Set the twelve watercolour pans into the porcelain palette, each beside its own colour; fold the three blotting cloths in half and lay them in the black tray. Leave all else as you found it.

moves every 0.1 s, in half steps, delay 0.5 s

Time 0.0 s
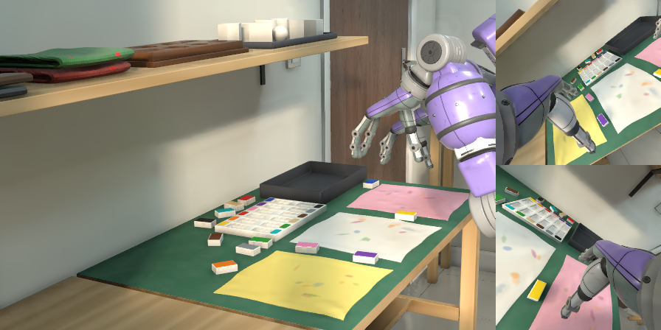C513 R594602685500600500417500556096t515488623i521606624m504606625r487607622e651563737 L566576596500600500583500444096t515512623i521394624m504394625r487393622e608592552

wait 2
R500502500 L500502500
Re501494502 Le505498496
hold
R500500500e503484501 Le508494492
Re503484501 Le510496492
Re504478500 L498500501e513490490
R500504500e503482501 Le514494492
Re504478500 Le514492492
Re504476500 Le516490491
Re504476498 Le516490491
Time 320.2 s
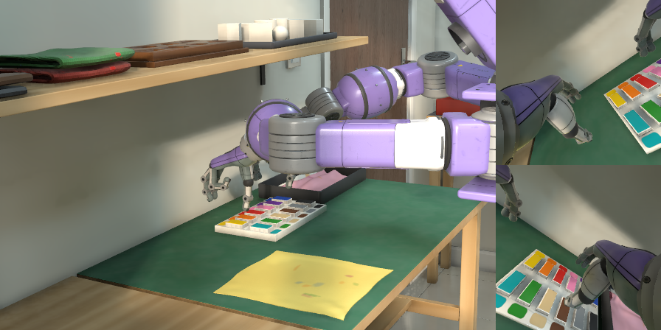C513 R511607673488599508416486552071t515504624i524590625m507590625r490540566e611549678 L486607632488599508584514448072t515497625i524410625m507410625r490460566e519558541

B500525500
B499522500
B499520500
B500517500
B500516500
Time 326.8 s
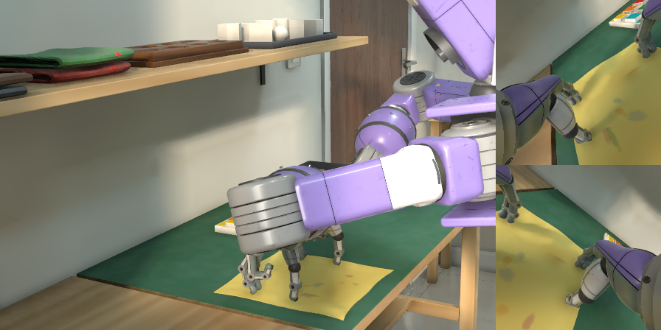C513 R532630604498600501415498552060t515507624i524581625m507584625r490540566e592557651 L507630562498600501585502448063t515496624i524418625m507418625r490460566e505568478

Rt500505500i500496500m500495500 Lt501494500i500505500m500505500
Rt500506500i500496500m500495500 Lt501494500i500505500m500505500
Ri500496500m500495500 Lt501493500i500505500m500505500
Ri500496500m500494500 Li500505500m500505500
Rt501506500i500495500m500494500 Lt500493500i500505500m500505500
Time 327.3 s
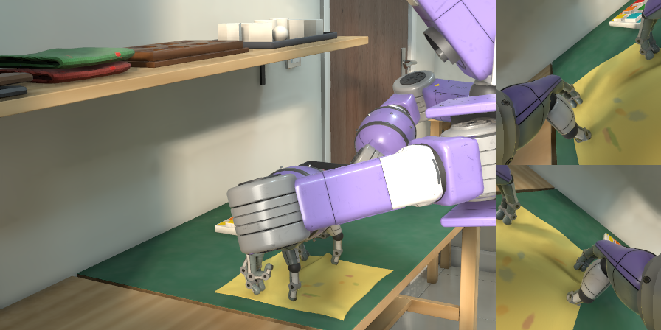C513 R532630604498600501415498552050t515512624i524573625m507579625r490540566e592557651 L507630562498600501585502448053t514493624i524425625m507425625r490460566e505568478

Ri500495500m500494500 Lt500493500i500505500m500505500
Rt500506500i500495500m500494499 Lt500493500i500506500m500505500
Rt500506500i500495500m500494499 Lt500493500i500506500m500506500
Rt500506500i500495500m500494499 Lt500492500i500506500m500506500
Rt500507500i500495500m500495500 Li500506500m500506500
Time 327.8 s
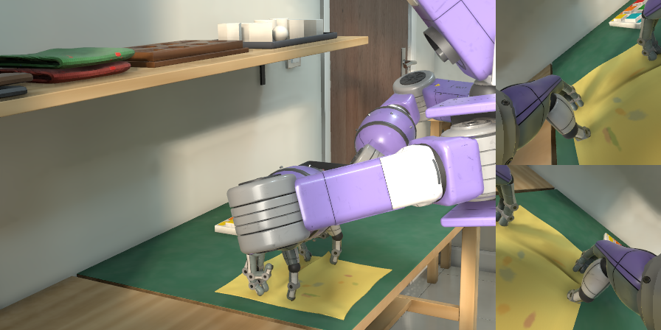C513 R532630604498600501415498552040t514515624i524567625m507573626r490540566e592557651 L507630562498600501585502448042t515490624i524433626m507432625r490460566e505568478

R499504503t500507500i500495500m500496500 Lt500492500i500506500m500506500
Rt500503499i500495500m500496500 Lt501491500i500506500m500506500
Rt500503499i500495500m500495500 Lt501491499i500506499m500507499
Ri500495500 Lt500491500i500507499m500507499
Ri499494499m500495500 Lt500491500m499507499
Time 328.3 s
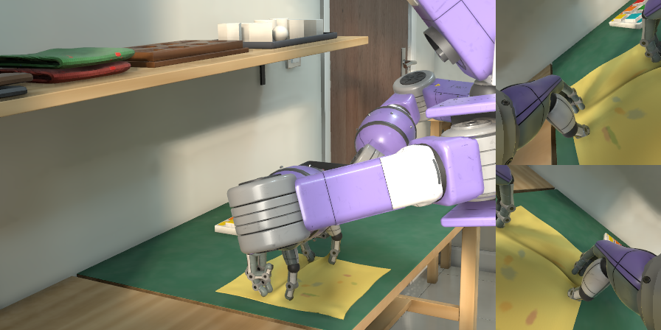C513 R532630604498600501415498552029t515518625i524559625m507565625r490540566e592557651 L507630562498600501585502448030t515486625i524441626m507440626r490460566e505568478

Ri499494499m500495500 Lt500495500i499501500m499501500
Rm500495500 Lt502477494i496509496m499509495r500500499
Rm500495500 Lt504461485i494516492m498516490r500500497
Rm500494500 Lt506455478i493521489m497520487
Rm499494500 Lr500500497
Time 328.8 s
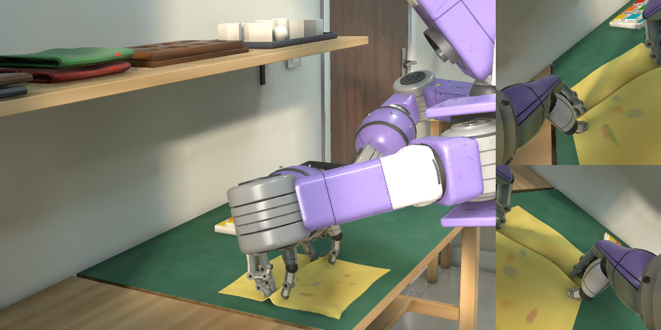C513 R532630604499600501415499552022t515518624i524552626m507559625r490540566e592557651 L507630562498600501585502448015t515479625i524449625m507449626r490460566e504568478

Rm499496499 Lm497517489r500500497
Rt501520496i498494497m499492495r500500499 Lt506460479
Rt503535489i495487494m498485490r500500497 Lr500500497
Rt505545480i493482490m498481487 Lt506459478m497517488r500499497
Rm498483490r500500497
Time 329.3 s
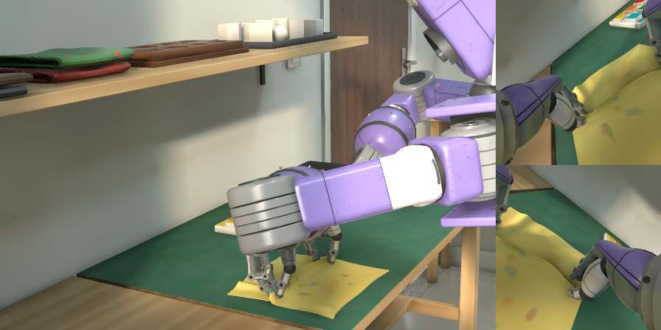C513 R532630604498600501415498552015t515520624i523547624m507553626r490540566e592557651 L507631562498600501585502448000t515467623i523455624m506456623r490460564e505569478

Rt505540480m497482490r500500497 Lr500499497
Rt505541480m497481489 Lr500499498
Rt506542479r500500497 Lr500499498
Rr500501497 Lr500499499
Rt506543478i493483490 Lr500499499
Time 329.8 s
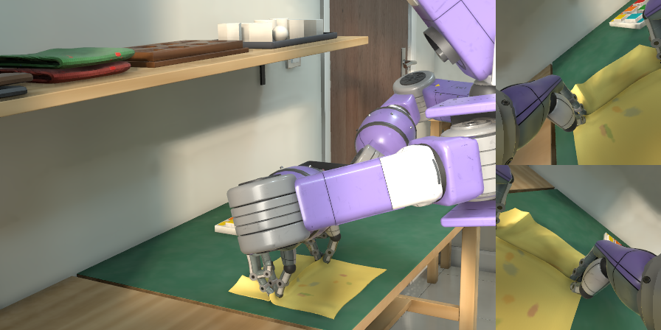C513 R532630604498600501415498552000t515530623i523543623m506546623r490540563e592557651 L507630562498600501585502448000t515466623i523455624m506456624r490459559e505569478

Rr500501498
Rr500501498
Rm497482487
Rr500501499
Rr500501499
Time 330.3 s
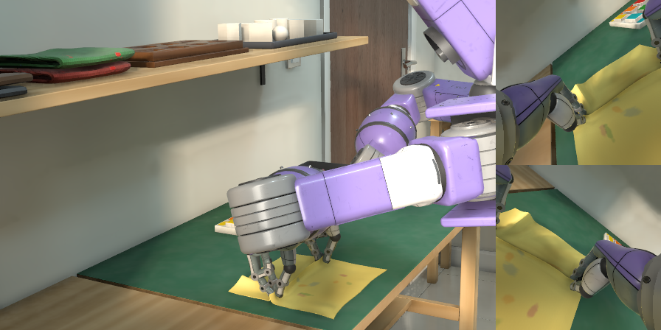C513 R532630604498600501415498552000t515530624i523544623m506544624r490540559e592557651 L507630562498600501585502448000t515466623i523455624m506456624r490458556e505569478

R498496501 L500496500
R498484501 L500484500
R500468500 L500466500e498476501
R500452500 L500452500
R498442501501500502500 L498442501
R496440502 L496442502
R497442503 L495442504
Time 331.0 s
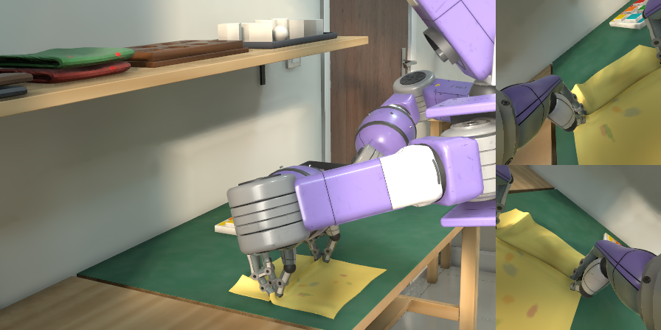C513 R532630604498600501415498552000t515530624i523544624m506544624r490543556e592557651 L507630562498600501585502448000t515466623i523455624m506456624r490457556e505568478

R495442504 L495442504501500502500
R495442504 L495440504
R493442505501500502500 L493442505e500466500
R491444510 L490444508501500502500
R488444514503500503500 L488444514502500506500
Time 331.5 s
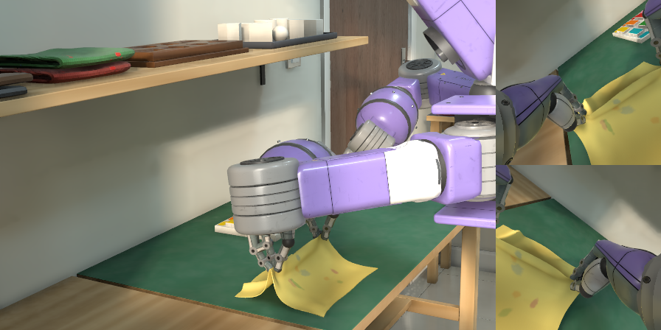C513 R532617604497600501415497552000t515531624i523544624m506544624r490543556e595550652 L507617563498600501585503448000t515466623i523455624m506456624r490457556e504562477

R489446515504500505500 L489446515502500506500
R487444516505500507500 L488446518505500507500
R487450516505500507500e518474501 L487450516
R490462513e515476500 L490462513502500506500e498478510
R495476509502500504500 L495476509
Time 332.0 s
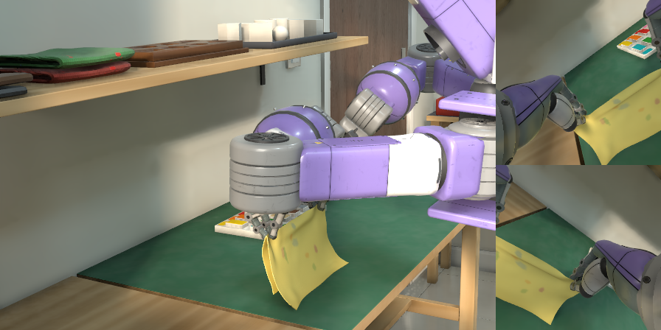C513 R530602606496600502415496552000t515531624i523544624m506544624r490543556e598542652 L505602564496600502585505448000t515466623i523455624m506456624r490457556e504554478

hold
hold
hold
hold
hold
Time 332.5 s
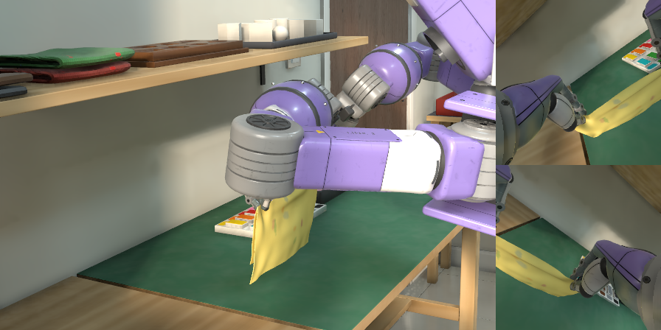C513 R527590610492600505415490552000t515531624i523544624m506544624r490543556e601535652 L502590568491599505585510448000t515466623i523455624m506456624r490457556e504549480

hold
hold
hold
hold
hold
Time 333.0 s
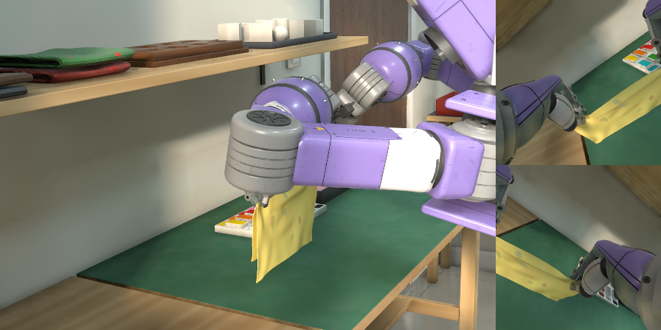C513 R527589610491599505415489552000t515531624i523544624m506544624r490543556e602535652 L502589569491599505585510448000t515466623i523455624m506456624r490457556e504548481

hold
hold
hold
hold
hold
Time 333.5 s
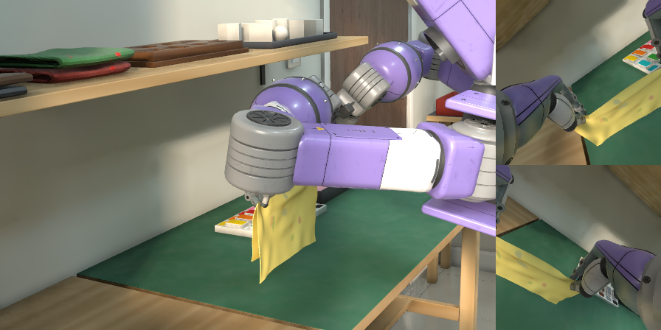C513 R527589610491599505415489552000t515531624i523544624m506544624r490543556e602535652 L502589569491599505585510448000t515466623i523455624m506456624r490457556e504548481

hold
hold
hold
hold
hold
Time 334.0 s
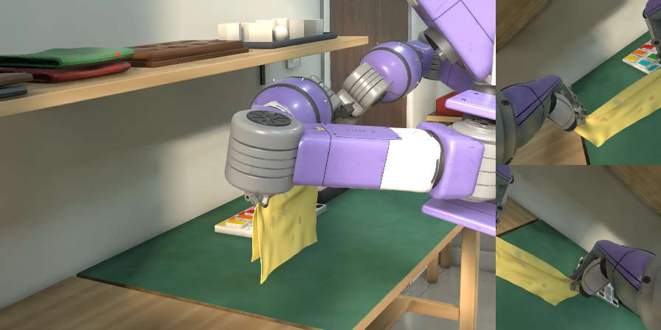C513 R527589610491599505415489552000t515531624i523544624m506544624r490543556e602535652 L502589569491599505585510448000t515466623i523455624m506456624r490457556e504548481

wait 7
B500499500
B500496500
B500493500
B500490500
B500488500
B500486500
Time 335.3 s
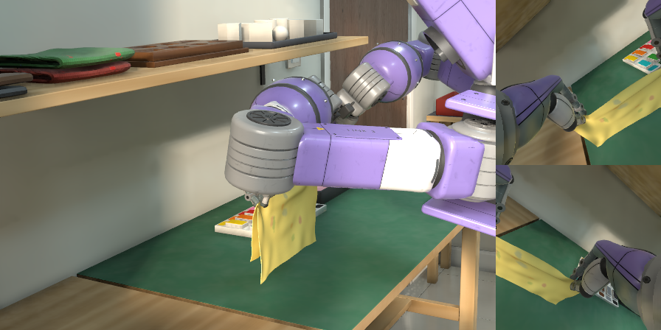C513 R527589610491599505415489552000t515531624i523544624m506544624r490543556e602535652 L502589569491599505585510448000t515466623i523455624m506456624r490457556e504548481

B500483500
B500480500
B500478500
B500477500
B500474500
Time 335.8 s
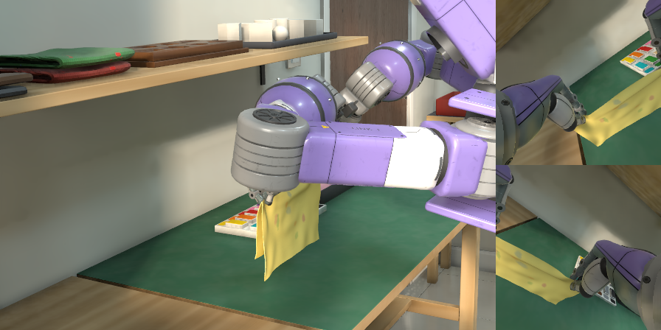C513 R529589614491599505415489552000t515531624i523544624m506544624r490543556e604535655 L504589572491599505585510448000t515466623i523455624m506456624r490457556e506548484

B500472500
B501470500
B501469500
R498500501 B500467500
B500465500
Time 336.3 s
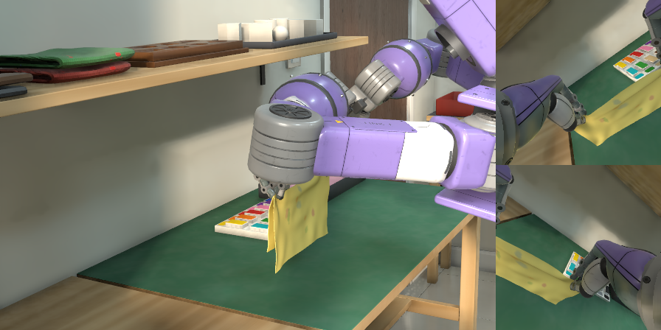C513 R535589623491599505415489552000t515531624i523544624m506544624r490543556e610535663 L510589581491599505585510448000t515466623i523455624m506456624r490457556e511548493

B500463500
B500462500
B500462499
B500460500
B500460500
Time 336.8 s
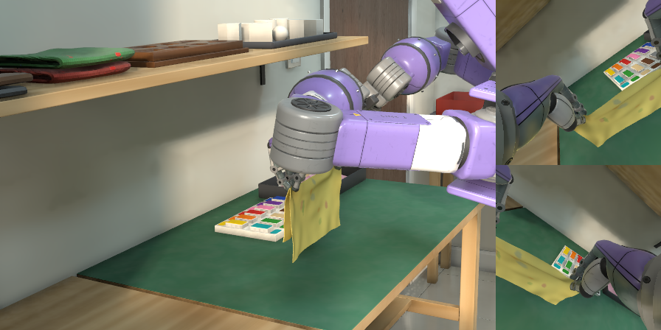C513 R543589637491599505415490552000t515531624i523544624m506544624r490543556e618535677 L519589595491599505585510448000t515466623i523455624m506456624r490457556e520548506

B500458500
B500458500
B501457500
B501457500
B500458500
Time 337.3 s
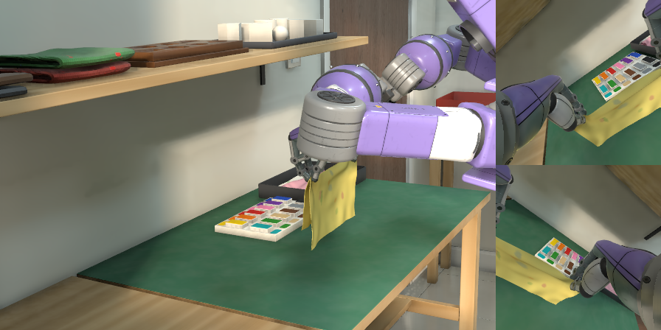C513 R554589653491599505415489552000t515531624i523544624m506544624r490543556e629535693 L529589612491599505585510448000t515466623i523455624m506456624r490457556e530548523

B500458500
B500459500
B500459499
B500459500
B500459500
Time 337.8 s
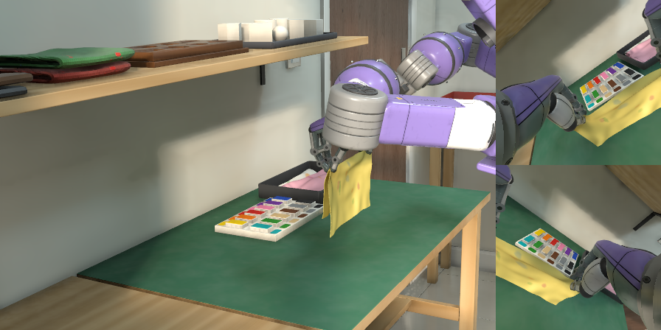C513 R566589672491599505415490552000t515531624i523545624m506544624r490543556e640535712 L541589631491599505585510448000t515466623i523455624m506456624r490457556e542548541

B500461500
B500462500
B501464500
B501464500
B500466499
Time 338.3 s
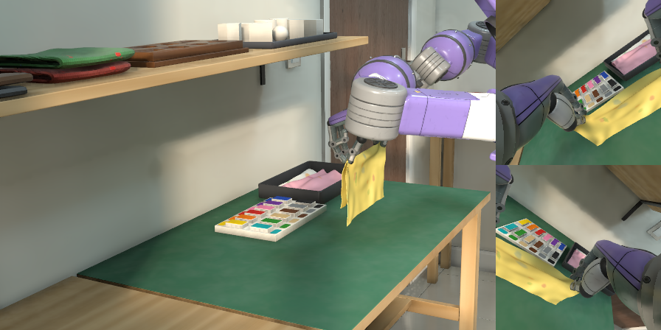C513 R578589690491599505415489552000t515531624i523545624m506544624r490543556e652535730 L553589649491599505585510448000t515466623i523455624m506456624r490457556e553548559

B500467500
B500469500
B500472500
L497500499 B500474500
B500476500
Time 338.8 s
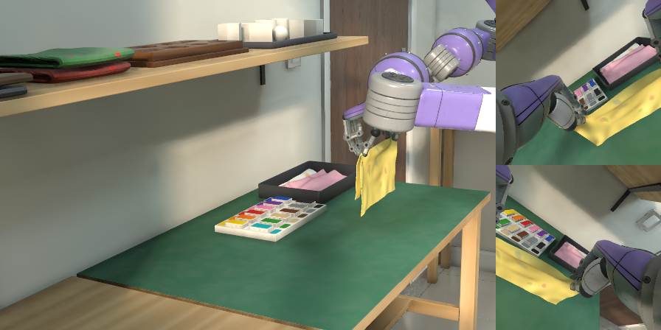C513 R588589706491599505415490552000t515531624i523545624m506544624r490543556e662535746 L563589665491599505585510448000t515466623i523455624m506456624r490457556e564548576

B500478500
B500480500
B500482500
B500485500
B500488500
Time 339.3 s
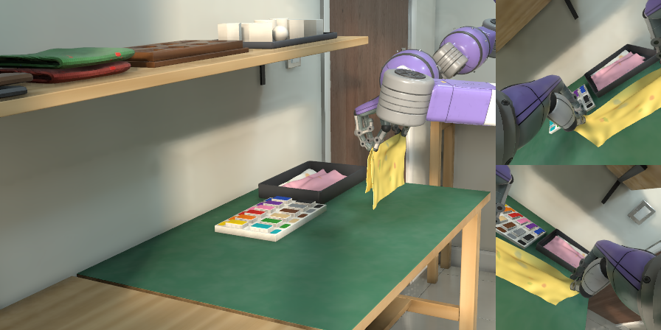C513 R596589719491599505415489552000t515531624i523545624m506544624r490543556e671535759 L571589677491599505585510448000t515466623i523455624m506456624r490457556e572548589

B500491500
B500493500
B500495500
hold
hold
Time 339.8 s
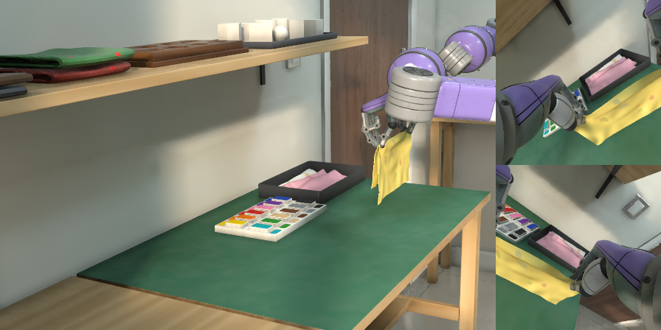C513 R601589727491599505415489552000t515531624i523545624m506544624r490543556e676535768 L576589685491599505585510448000t515466623i523455624m506456624r490457556e578548597

hold
hold
hold
hold
hold
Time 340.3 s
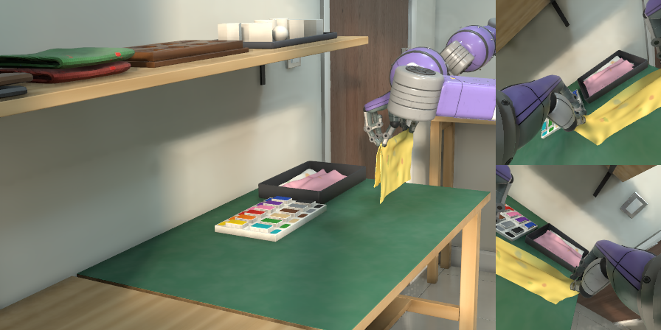C513 R602589729491599505415489552000t515531624i523545624m506544624r490543556e678535770 L577589688491599505585510448000t515466623i523455624m506456624r490457556e579548600

hold
hold
hold
hold
hold
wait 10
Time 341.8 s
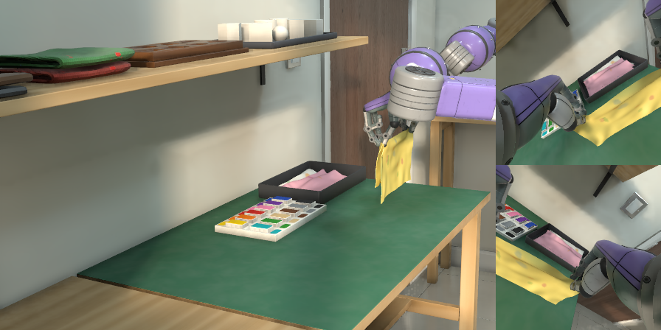C513 R602589729491599505415489552000t515531624i523545624m506544624r490543556e678535770 L577589687491599505585510448000t515466623i523455624m506456624r490457556e579548600

hold
hold
hold
hold
hold
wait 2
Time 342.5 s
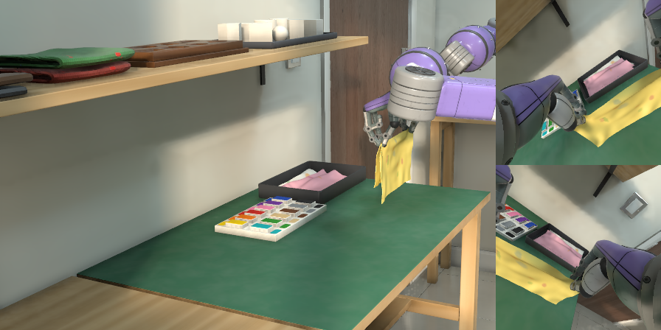C513 R602589729491599505415489552000t515531624i523545624m506544624r490543556e678535770 L577589687491599505585510448000t515466623i523455624m506456623r490457556e579548600

hold
hold
hold
hold
hold
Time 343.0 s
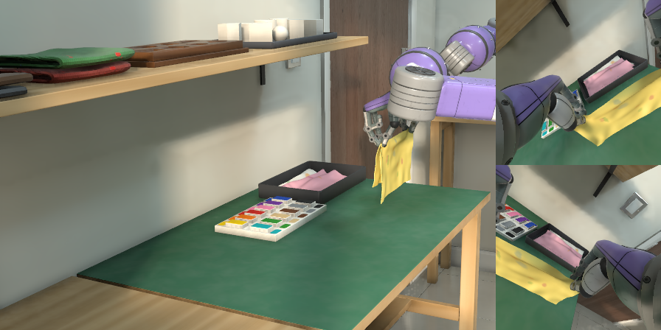C513 R602589729491599505415489552000t515531624i523545624m506544624r490543556e678535770 L577589687491599505585510448000t515466623i523455624m506456623r490457556e579548600

hold
hold
hold
hold
hold
hold
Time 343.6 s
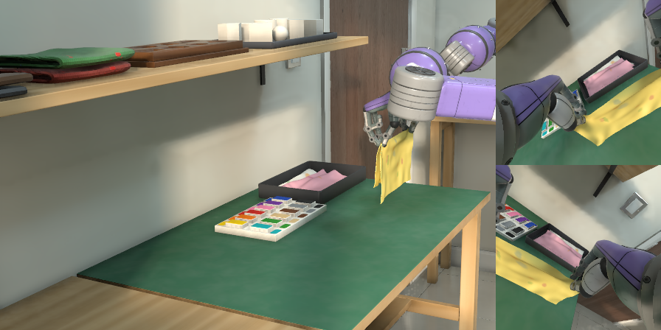C513 R602589729491599505415489552000t515531624i523545624m506544624r490543556e678535770 L577589687491599505585510448000t515466623i523455624m506456623r490457556e579548600

hold
hold
hold
hold
hold
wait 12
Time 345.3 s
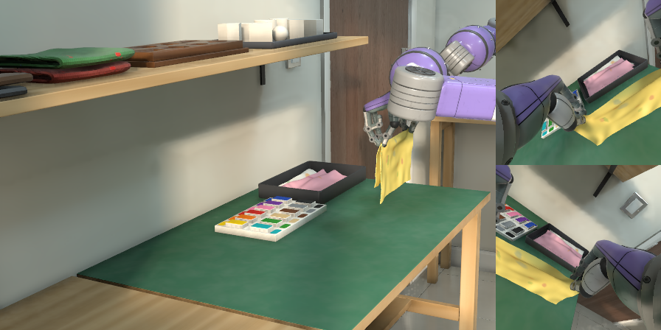C513 R602589729491599505415489552000t515531624i523545624m506544624r490543556e678535770 L577589687491599505585510448000t515466623i523455624m506456623r490457556e579548600

hold
hold
hold
hold
hold
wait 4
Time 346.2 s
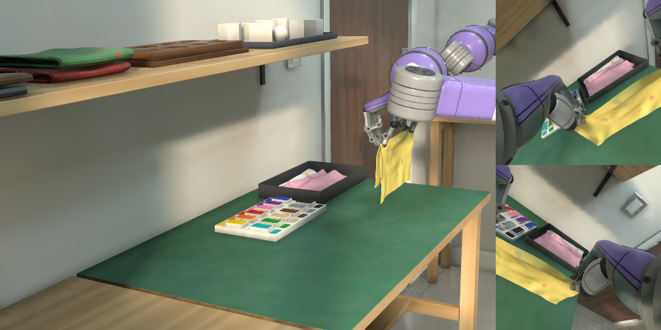C513 R602589729491599505415489552000t515531624i523545624m506544624r490543556e678535770 L577589687491599505585510448000t515466623i523455624m506456623r490457556e579548600

hold
hold
hold
hold
hold
hold
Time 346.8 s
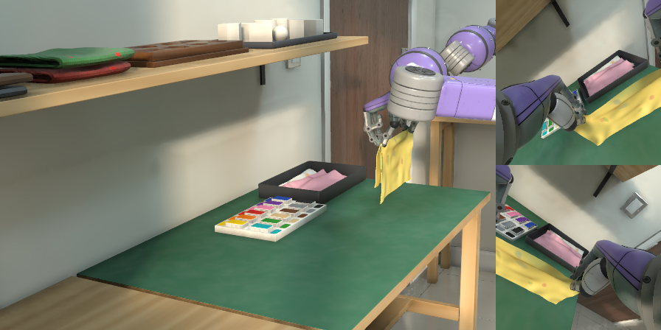C513 R602589729491599505415489552000t515531624i523545624m506544624r490543556e678535770 L577589687491599505585510448000t515466623i523455624m506456623r490457556e579548600

hold
hold
hold
hold
hold
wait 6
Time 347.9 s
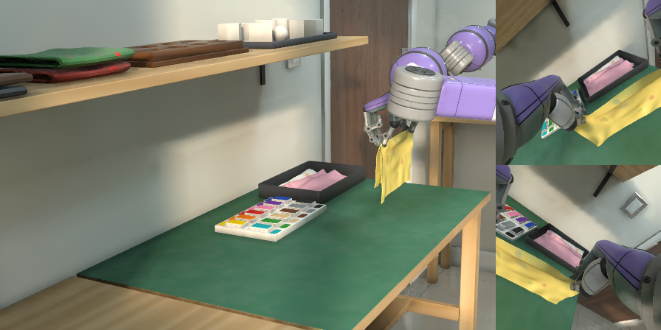C513 R602589729491599505415489552000t515531624i523545624m506544624r490543556e678535770 L577589687491599505585510448000t515466623i523455624m506456623r490457556e579548600

hold
hold
hold
hold
hold
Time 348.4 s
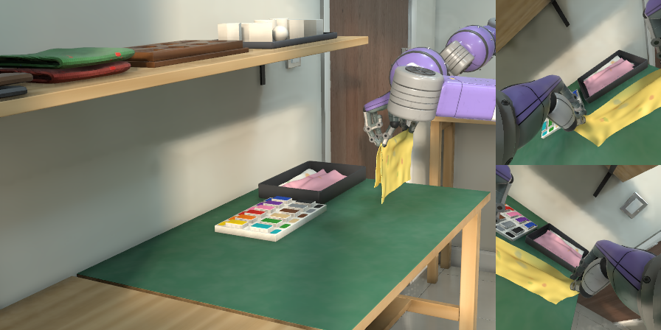C513 R602589729491599505415489552000t515531624i523545624m506544624r490543556e678535770 L577589687491599505585510448000t515466623i523455624m506456623r490457556e579548600

hold
hold
hold
hold
hold
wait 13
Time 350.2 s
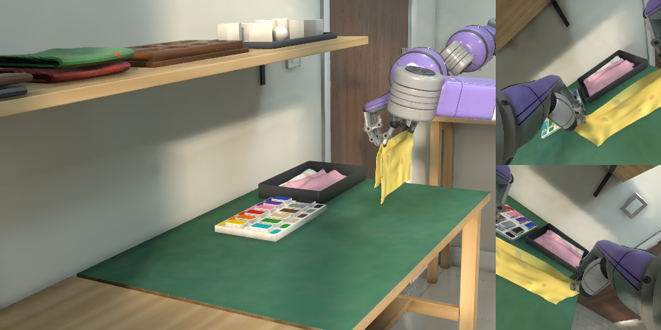C513 R602589729491599505415489552000t515531624i523545624m506544624r490543556e678535770 L577589687491599505585510448000t515466623i523455624m506456623r490457556e579548600

hold
hold
hold
hold
hold
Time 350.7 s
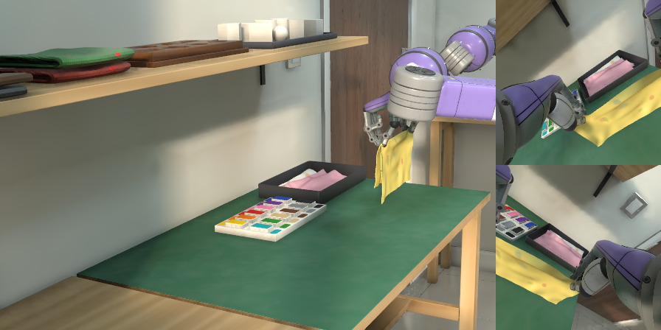C513 R602589729491599505415489552000t515531624i523545624m506544624r490543556e678535770 L577589687491599505585510448000t515466623i523455624m506456623r490457556e579548600

hold
hold
hold
hold
hold
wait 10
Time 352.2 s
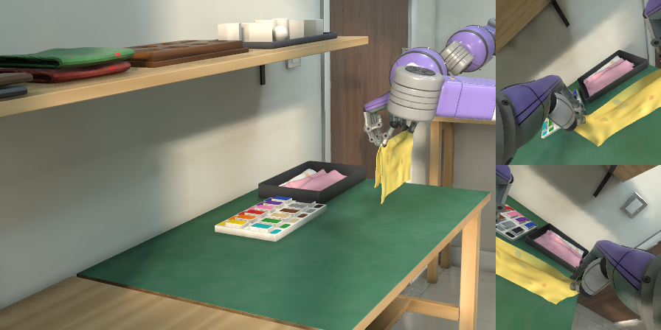C513 R602589729491599505415489552000t515531624i523545624m506544624r490543556e678535770 L577589687491599505585510448000t515466623i523455624m506456623r490457556e579548600

hold
hold
hold
hold
hold
hold
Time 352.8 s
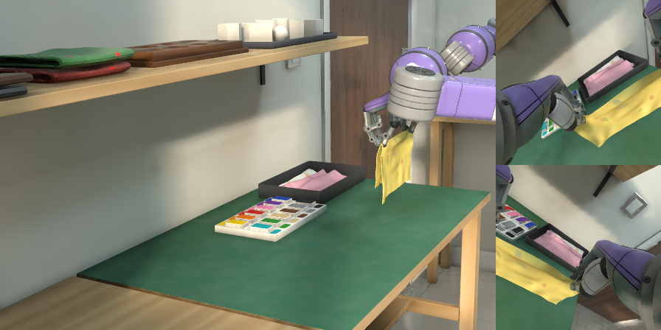C513 R602589729491599505415489552000t515531624i523545624m506544624r490543556e678535770 L577589687491599505585510448000t515466623i523455624m506456623r490457556e579548600

hold
hold
hold
hold
hold
hold
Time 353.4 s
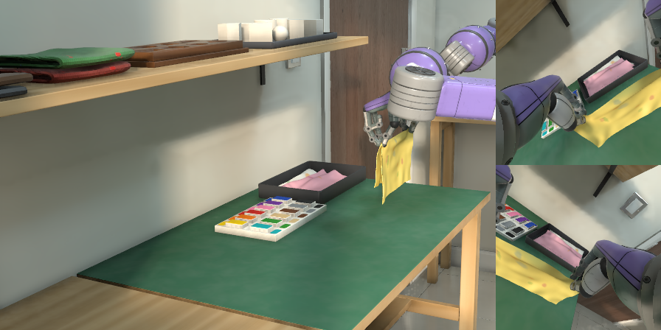C513 R602589729491599505415489552000t515531624i523545624m506544624r490543556e678535770 L577589687491599505585510448000t515466623i523455624m506456623r490457556e579548600

hold
hold
hold
hold
hold
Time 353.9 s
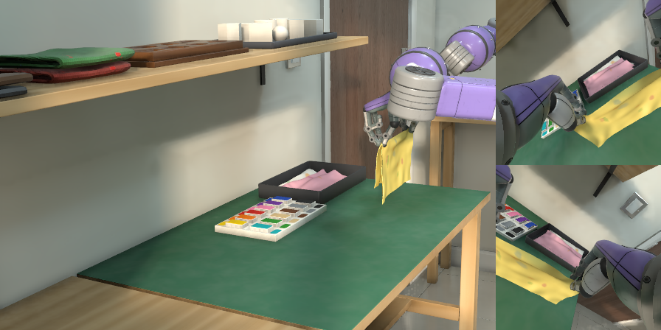C513 R602589729491599505415489552000t515531624i523545624m506544624r490543556e678535770 L577589687491599505585510448000t515466623i523455624m506456623r490457556e579548600

hold
hold
hold
hold
hold
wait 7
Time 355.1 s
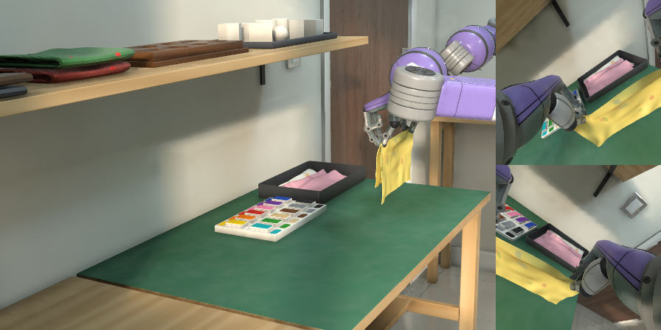C513 R602589729491599505415489552000t515531624i523545624m506544624r490543556e678535770 L577589687491599505585510448000t515466623i523455624m506457623r490457556e579548600

hold
hold
hold
hold
hold
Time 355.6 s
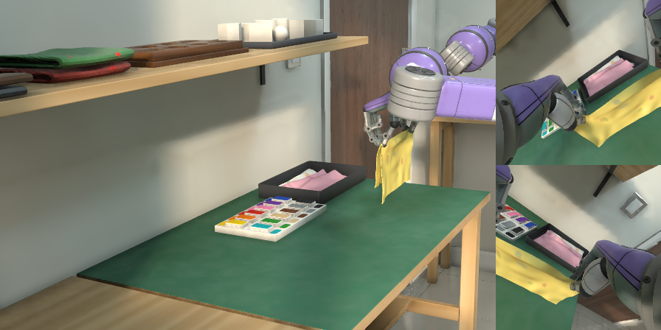C513 R602589729491599505415489552000t515531624i523545624m506544624r490543556e678535770 L577589687491599505585510448000t515466623i523455624m506457623r490457556e579548600

hold
hold
hold
R491498510502500506500 L491498510502500506500
R479496524506500510500 L479496524506500510500
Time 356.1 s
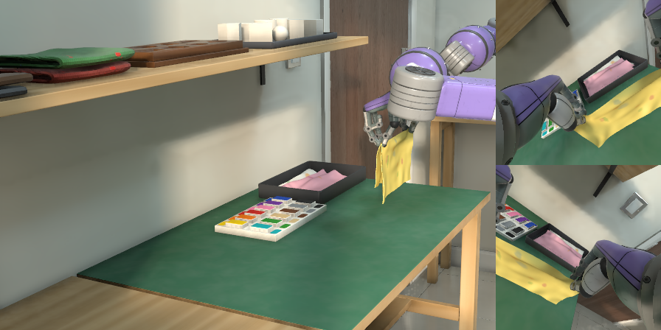C513 R602589729491599505415489552000t515531624i523545624m506544624r490543556e678535770 L577589687491599505585510448000t515466623i523455624m506457623r490457556e579548600

R469496539511500515500 L469492539511500515500
R463494548512500519500 L462490548513502521500
R459492552514500522500 L459490552514502522500
R459492554514500524500e509512505 L459492552514500522500e493506531
R461494551514500522500e507514506 L458492550514500522500e492506527
R458492550514500522500e504512505 L457492548514500522500e494510528
